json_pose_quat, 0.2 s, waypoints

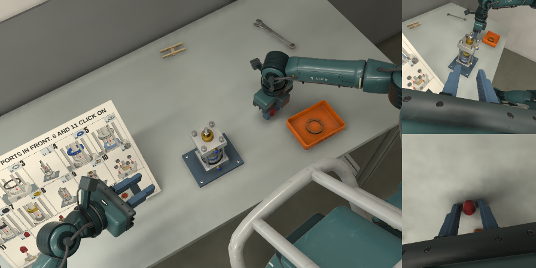R 534 -231 14, 1 0 -100, 27 -96 0, 34. L 418 180 228, 31 -83 -47, -94 -35 -1, 30. Base. Camera 43 138 1019, 46 -14 -88, -47 -88 -11
{"right": {"position": [0.534, -0.231, 0.014], "rotation": [0.001, -0.991, -0.137, -0.004], "gripper": 0.034}, "left": {"position": [0.418, 0.180, 0.228], "rotation": [0.291, 0.704, -0.492, 0.422], "gripper": 0.030}, "base": [0.000, 0.000, 0.000]}

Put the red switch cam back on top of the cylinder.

{"right": {"position": [0.533, -0.231, 0.014], "gripper": 0.001}}
